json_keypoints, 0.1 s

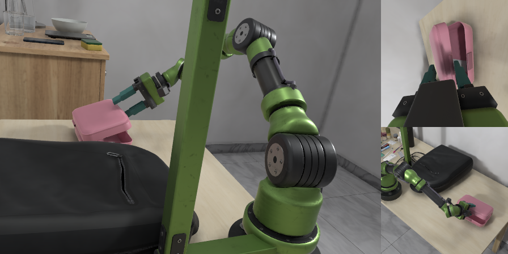R 564 178 112, 10 79 -60, 6 -61 -79, 47. Camera -362 371 423, 85 -39 -35, -37 -92 15
{"arm": {"points": [551.3, 82.4, 183.8, 561.7, 197.9, 138.3, 565.9, 157.4, 85.4]}}

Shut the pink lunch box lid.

{"arm": {"points": [553.1, 70.3, 162.0, 562.8, 187.8, 121.8, 566.7, 149.9, 67.1]}}
